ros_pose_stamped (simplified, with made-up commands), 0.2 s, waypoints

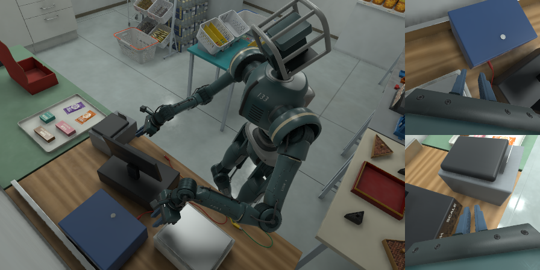R 584 -194 108, 66 -18 -73, -27 -96 0, 11. L 578 297 161, 53 0 -85, 0 -100 0, 27. Base. Camera 614 706 1080, -26 -63 -74, -95 28 10
right_pose: {position: {x: 0.5841, y: -0.1937, z: 0.1084}, orientation: {x: 0.921, y: -0.127, z: 0.364, w: 0.048}}
right_gripper: {position: 0.0106}
left_pose: {position: {x: 0.5783, y: 0.2966, z: 0.1614}, orientation: {x: 0.962, y: -0.001, z: 0.273, w: 0.002}}
left_gripper: {position: 0.0274}
base: {forward: 0.0000, left: 0.0000, turn_left: 0.000}

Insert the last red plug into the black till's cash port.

right_pose: {position: {x: 0.5447, y: -0.1567, z: 0.1012}, orientation: {x: 0.913, y: -0.169, z: 0.366, w: 0.067}}
right_gripper: {position: 0.0370}
left_pose: {position: {x: 0.5784, y: 0.2964, z: 0.1613}, orientation: {x: 0.962, y: -0.001, z: 0.273, w: 0.002}}
